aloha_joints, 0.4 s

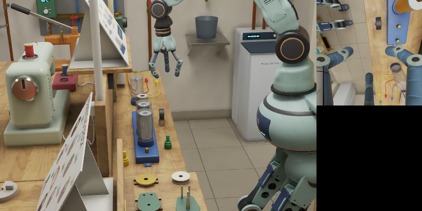R joints 21 20 106 2 52 16, 413 -162 173, -8 1 -100, 79 -61 -7, 71, tips 0 -44 147, 38 22 147, -37 21 147. Torso joints 291. Base. Camera 603 1614 747, -8 -92 -37, -100 9 -2
[0.362, 0.351, 1.844, 0.031, 0.912, 0.277, 0.50, 0.000, -0.044, 0.147, 0.038, 0.022, 0.147, -0.037, 0.021, 0.147, 0.291, 0.000, 0.000, 0.000]

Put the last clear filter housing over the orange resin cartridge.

[0.523, 0.497, 1.599, 0.052, 1.003, 0.100, 0.51, 0.000, -0.044, 0.147, 0.038, 0.022, 0.147, -0.038, 0.022, 0.147, 0.291, 0.000, 0.000, 0.000]
